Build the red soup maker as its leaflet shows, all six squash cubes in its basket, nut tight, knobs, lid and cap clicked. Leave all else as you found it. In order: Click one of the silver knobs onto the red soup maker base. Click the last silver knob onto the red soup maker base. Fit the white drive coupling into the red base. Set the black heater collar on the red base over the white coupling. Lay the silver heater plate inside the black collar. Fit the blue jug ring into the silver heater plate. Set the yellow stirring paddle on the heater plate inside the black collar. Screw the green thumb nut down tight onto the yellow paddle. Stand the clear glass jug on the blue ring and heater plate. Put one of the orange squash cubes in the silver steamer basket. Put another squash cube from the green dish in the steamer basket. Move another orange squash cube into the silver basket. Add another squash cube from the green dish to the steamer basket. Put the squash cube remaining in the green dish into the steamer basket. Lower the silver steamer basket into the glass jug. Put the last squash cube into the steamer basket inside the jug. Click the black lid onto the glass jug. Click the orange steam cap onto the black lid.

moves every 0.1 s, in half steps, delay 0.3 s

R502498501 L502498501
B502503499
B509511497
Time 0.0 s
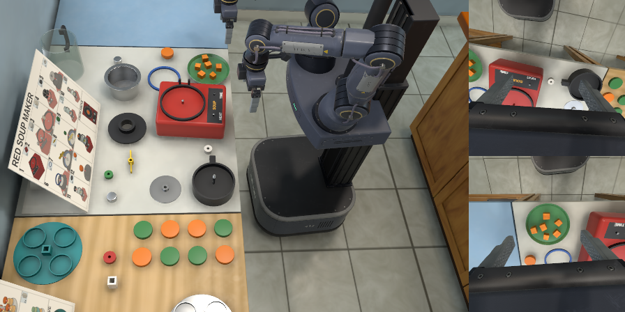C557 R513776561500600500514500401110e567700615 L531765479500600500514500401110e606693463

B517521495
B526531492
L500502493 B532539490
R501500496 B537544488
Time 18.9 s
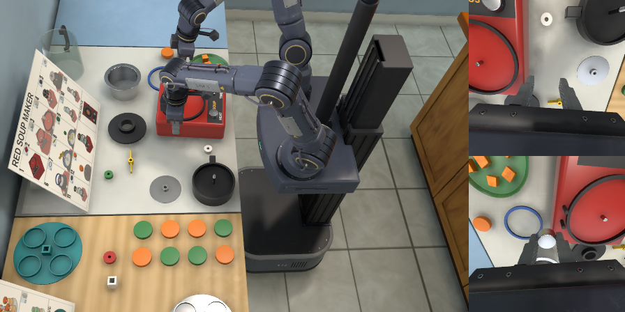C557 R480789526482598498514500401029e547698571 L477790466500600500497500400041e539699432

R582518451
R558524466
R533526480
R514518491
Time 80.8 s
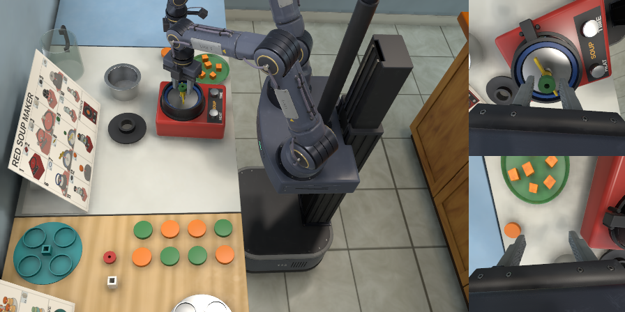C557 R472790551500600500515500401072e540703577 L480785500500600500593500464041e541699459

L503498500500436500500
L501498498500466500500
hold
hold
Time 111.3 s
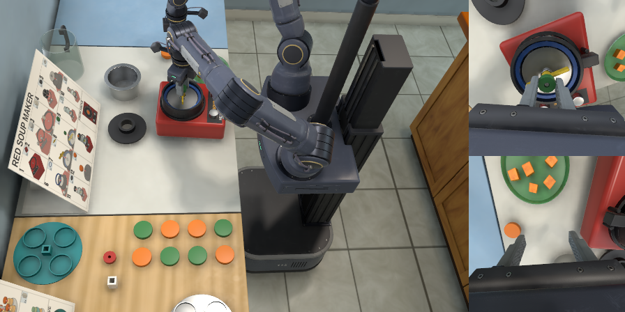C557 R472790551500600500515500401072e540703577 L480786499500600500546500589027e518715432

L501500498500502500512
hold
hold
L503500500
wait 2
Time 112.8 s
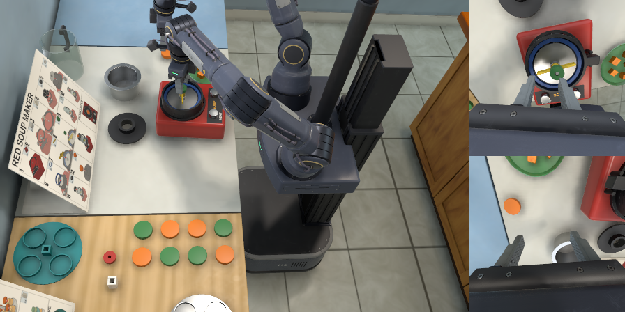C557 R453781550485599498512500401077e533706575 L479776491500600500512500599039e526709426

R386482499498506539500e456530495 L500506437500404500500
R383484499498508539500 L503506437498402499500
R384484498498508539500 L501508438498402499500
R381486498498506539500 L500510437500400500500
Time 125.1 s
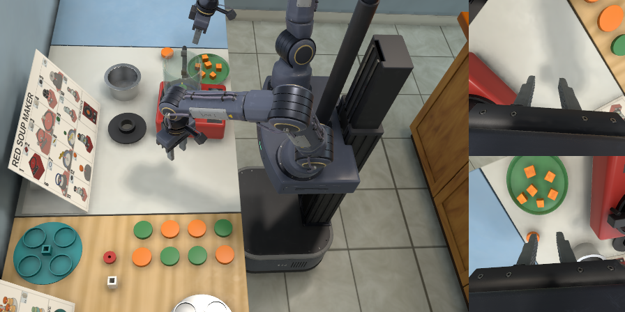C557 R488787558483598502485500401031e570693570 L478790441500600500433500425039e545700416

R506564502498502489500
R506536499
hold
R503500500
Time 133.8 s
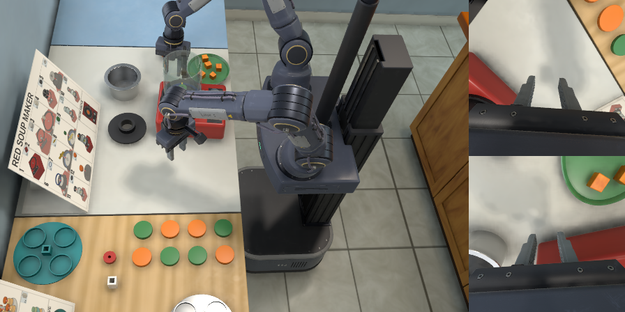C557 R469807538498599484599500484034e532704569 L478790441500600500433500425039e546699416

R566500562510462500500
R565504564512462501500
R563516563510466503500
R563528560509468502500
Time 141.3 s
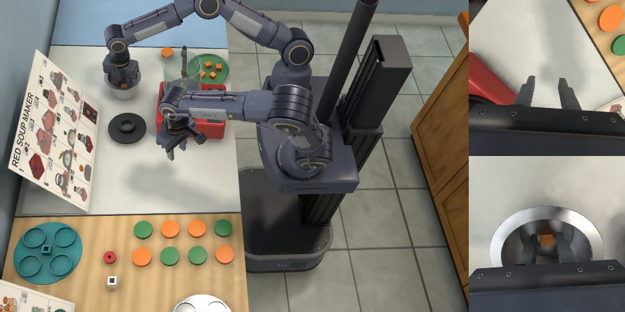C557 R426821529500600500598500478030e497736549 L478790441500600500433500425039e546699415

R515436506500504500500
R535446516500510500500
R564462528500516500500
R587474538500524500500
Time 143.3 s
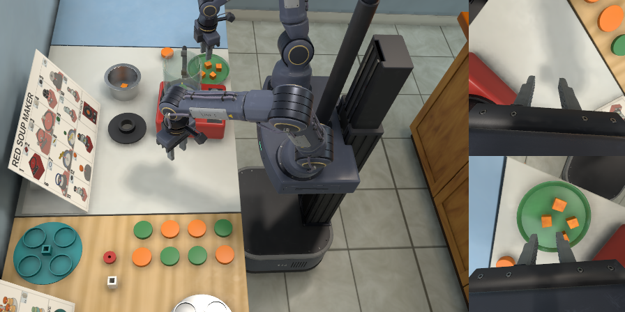C557 R499809563499600500547500412030e554695570 L478790441500600500433500425039e545700415

hold
R503514500500498500500
R503530500
R503538500500498500500
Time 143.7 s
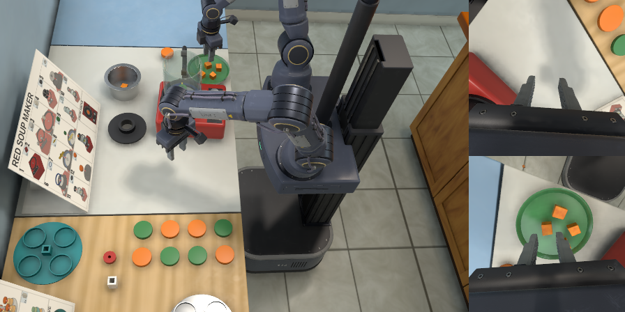C557 R500811563500600500546500411030e553695570 L478790441500600500433500425039e545700416

R503538500
R503532500
R503526500
R503514500
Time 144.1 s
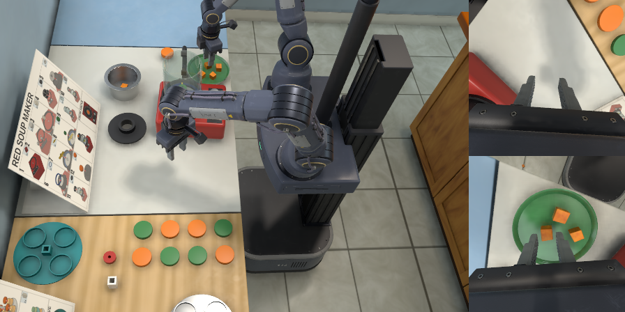C557 R500819563500600500547500412030e547697570 L478790441500600500433500425039e545700416

hold
hold
R501500498500500500471
hold
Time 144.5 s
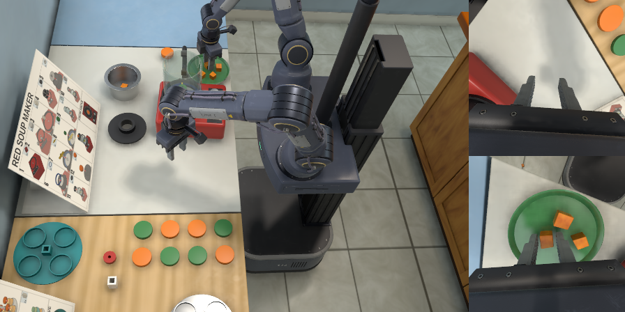C557 R500822563500600500547500412030e544698569 L478790441500600500433500425039e545700416

R500498500
hold
hold
hold
hold
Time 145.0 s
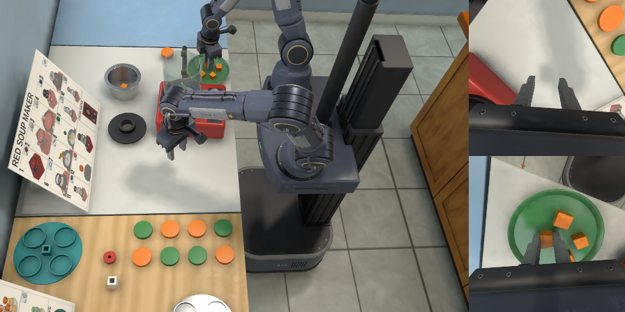C557 R500822563500600500547500412020e543698569 L478790441500600500433500425039e545700416

hold
R503478500
R497458498500498500500
R478444486500492500500
R455446476500486500500
R434450465500480500500
R420460457500476500500
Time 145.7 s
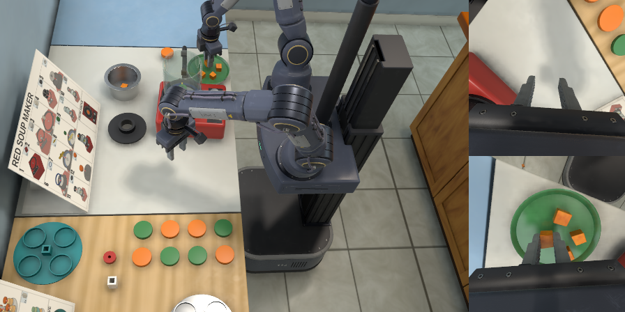C557 R500818563500600500547500412020e547697569 L478790441500600500433500425039e545700416

R415468453500472500500
R410470453500470500500
R410472453499468502500
R410476453499466502500
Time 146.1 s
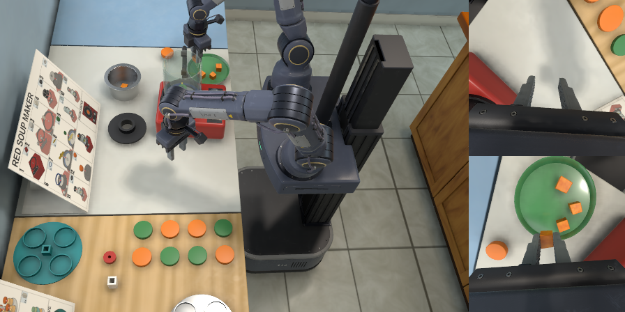C557 R484807555500600500561500421020e541698567 L478790441500600500433500425039e545700416

R409478451499464502500
R407480450502464501500
R409482451502466501500
R407484450499466502500
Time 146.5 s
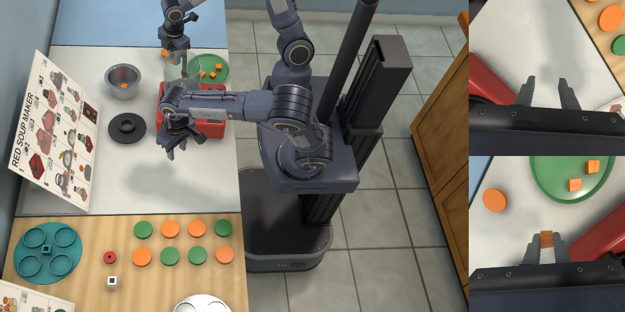C557 R465801544500600500578499438020e528704562 L478790441500600500433500425039e546699416

R409488454499470502500
R409490454500472503500
R412498454500476503500
R423508459499480502500
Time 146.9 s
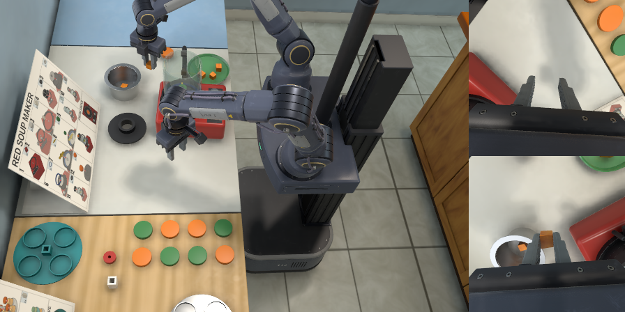C557 R447798535501600500590499457020e517711557 L478790441500600500433500425039e546699416

R446518472500486500500
R469524484500492503500
R489516494
hold
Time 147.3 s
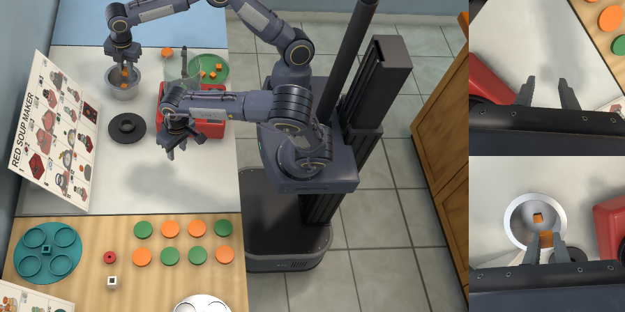C557 R427799524501600500597499476020e500729545 L478790441500600500433500425039e546699415

R502498501500500500500
hold
hold
R503516500
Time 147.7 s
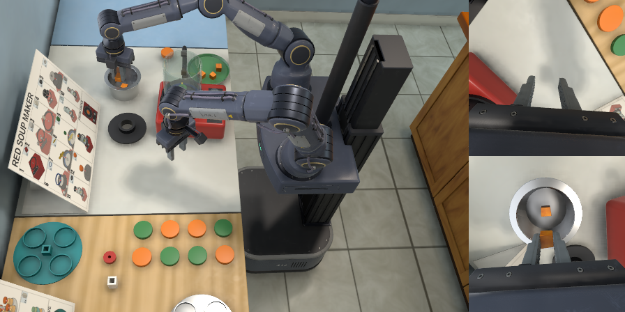C557 R424802523500600500598500478020e499731544 L478790441500600500433500425039e546699415

R503536502
R503556502
R502562501
R503560500
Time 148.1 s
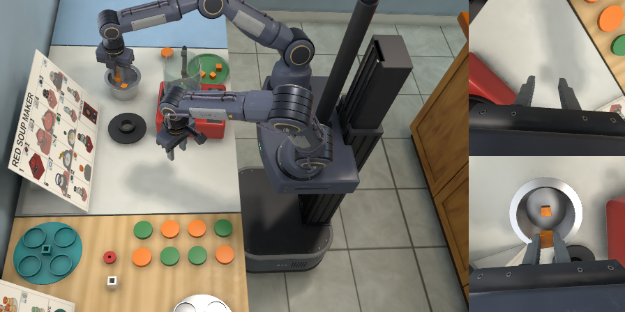C557 R424803523500600500598500479020e499732544 L478790441500600500433500425039e546699415

R502550501
R503538502
R502528501
R503512500
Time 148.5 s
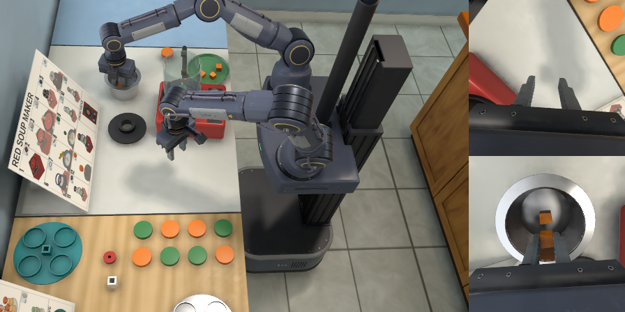C557 R424816523500600500598500479020e497736545 L478790441500600500433500425039e546699415

hold
hold
hold
R500498500500500500510
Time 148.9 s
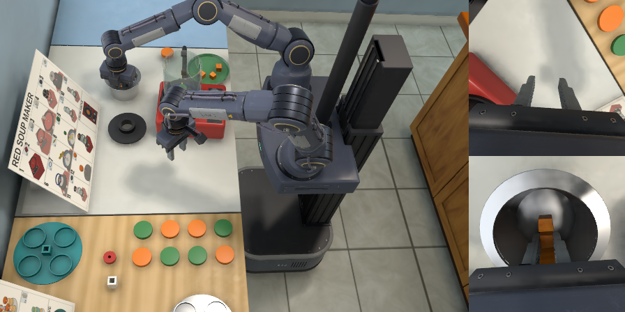C557 R424822523500600500598500479020e496738545 L478790441500600500433500425039e546699415

R502498501500500500507
hold
hold
R503494500
R501476498
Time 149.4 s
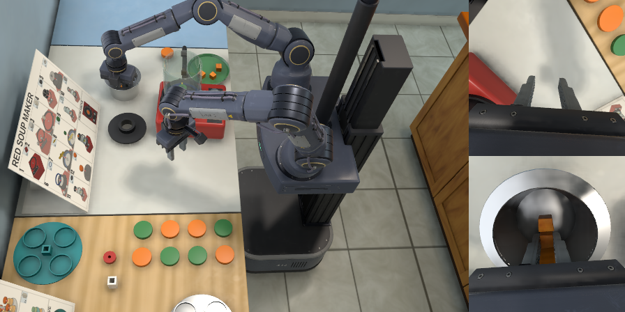C557 R424822523500600500598500479020e496738545 L478790441500600500433500425039e546699415

R501454498
R502436501
R503430502
R510432503
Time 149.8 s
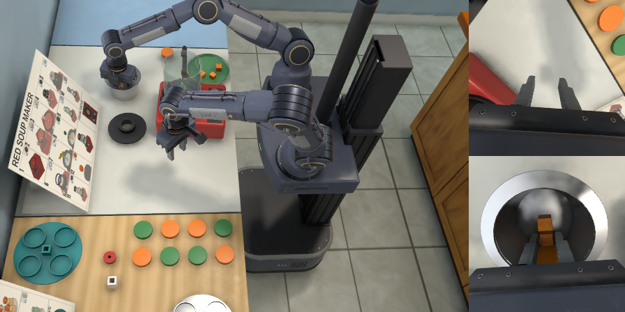C557 R424819523500600500598500479027e497736545 L478790441500600500433500425039e546699415

R522440507500498500503
R550456520500496500500
R576470535500492500500
R593482543500490500500
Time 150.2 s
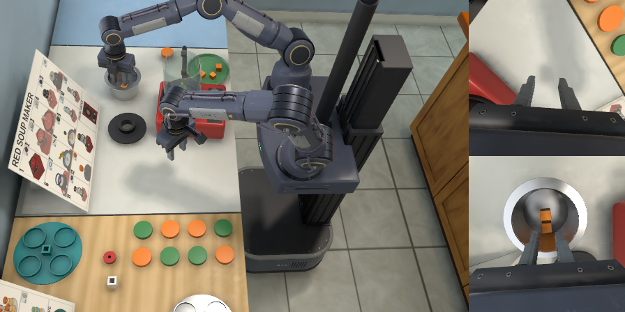C557 R425806523500600500598500479027e499732545 L478790441500600500433500425039e546699415

R599488542500490500500
R602494541498488499500
R603498543500488497500
R602502544501486498500
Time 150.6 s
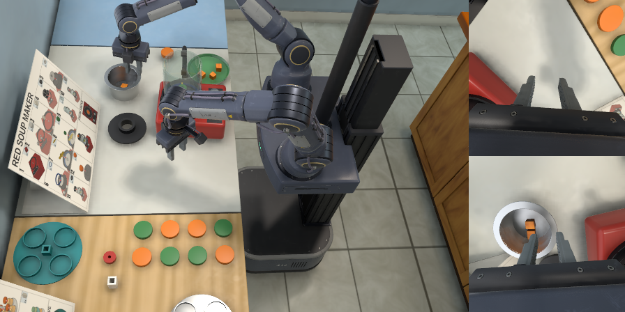C557 R441799531499600500599501485030e514714556 L478790441500600500433500425039e546699415

R602504544500486500500
R599504542498486499500
R600506543501486498500
R600508543501486498500
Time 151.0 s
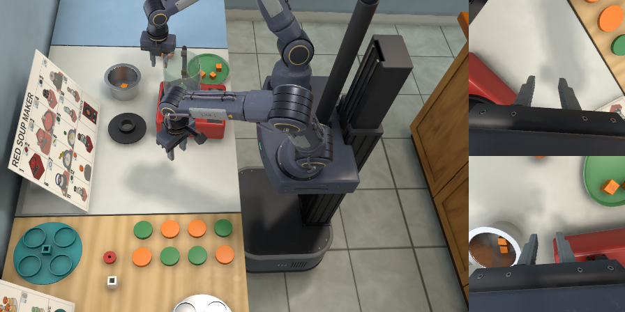C557 R460799539500600500600500493030e526705563 L478790441500600500433500425039e546700415

R603510543500488500500
R600512543500488500500
R599516542501488498500
R591524539500490497500
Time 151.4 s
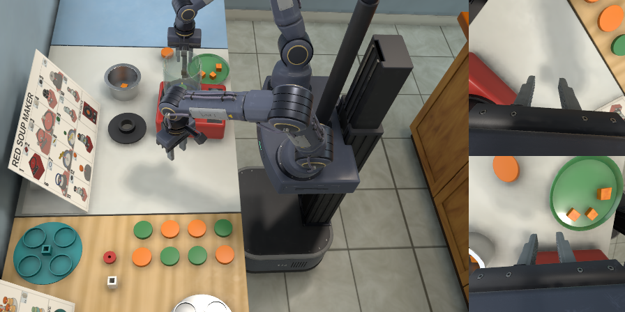C557 R481801548500600500600500503030e543699570 L478790441500600500433500425039e545700416

R582530534498492499500
R559532525
R535530514500496500500
R514518505
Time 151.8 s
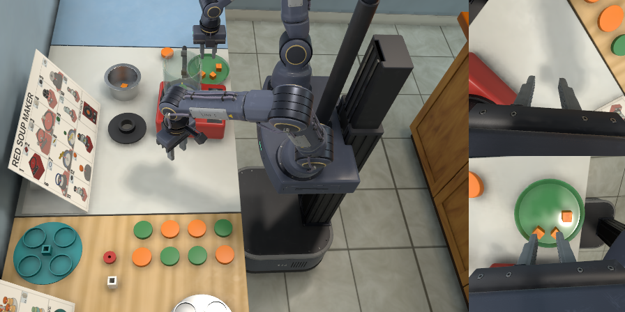C557 R501805557500600500599500512030e559695572 L478790441500600500433500425039e545700416

R506506502
hold
hold
R501514498500508500500
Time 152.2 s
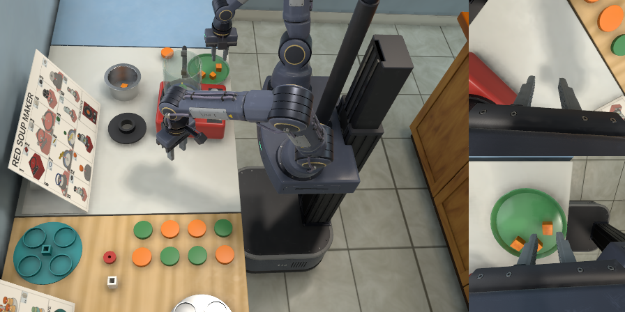C557 R510811561500600499599500515030e562695572 L478790441500600500433500425039e545700416

R501528498500514500500
R503536500500514500500
R503538500502510501500
R503534500
